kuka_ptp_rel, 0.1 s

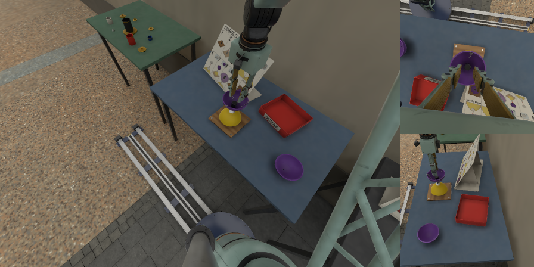R joints -48 32 111 0 37 48, 502 516 215, 0 -1 -100, 0 100 -1, 41. Torso joints 147. Camera 24 258 758, 33 35 -88, 73 -68 0

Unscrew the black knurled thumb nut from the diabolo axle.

PTP_REL {A1 -0.01, A2 0.84, A3 0.06, A4 0.01, A5 -0.84, A6 0.00}
